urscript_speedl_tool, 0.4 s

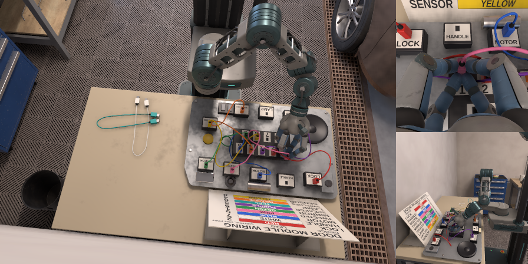R 350 992 322, -10 74 -66, -65 46 61, 10, tips 0 -19 156, 19 0 156, 0 10 153, -10 0 153. Base. Camera 1074, 1 93 38, 100 -1 0

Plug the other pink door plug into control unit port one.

speedl(in_tool([-0.007, 0.006, 0.009, 0.00, 0.00, 0.00]), a=5)
rq_move(255)
set_thumb([0.000, 0.000, 0.000])
set_index([0.000, 0.000, 0.000])
set_middle([0.000, 0.000, 0.000])
set_ring([0.000, 0.000, 0.000])
set_base([0.000, 0.000, 0.000])
